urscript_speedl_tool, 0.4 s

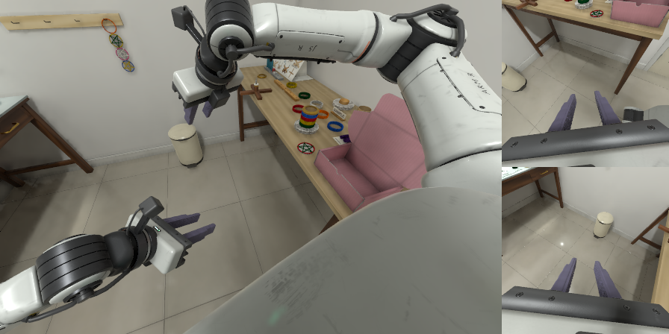R -143 234 411, -44 77 46, 73 0 69, 44. L -131 438 200, 36 74 56, 84 0 -54, 46. Base. Head -32 47. Camera 487, 0 73 68, 100 0 0

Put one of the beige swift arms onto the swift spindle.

speedl(in_tool([-0.001, 0.002, 0.000, 0.00, 0.00, 0.00]), a=5) # right
rq_move(167) # right
speedl(in_tool([0.001, 0.001, 0.000, 0.00, 0.00, 0.00]), a=5) # left
rq_move(163) # left
set_base([0.000, 0.000, -0.569])
set_head([0.00, 0.00])
